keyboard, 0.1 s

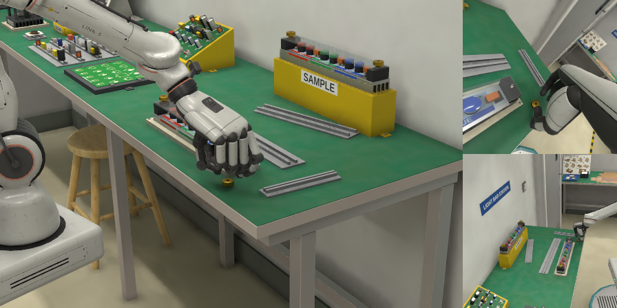R -25 666 1426, 3 100 -2, 87 -4 -48, 18, tips 24 39 155, 24 94 156, 9 62 106, -14 57 93, -30 56 85. Base. Camera 688, -1 39 92, 100 3 0

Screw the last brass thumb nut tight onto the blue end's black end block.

> f3 x1
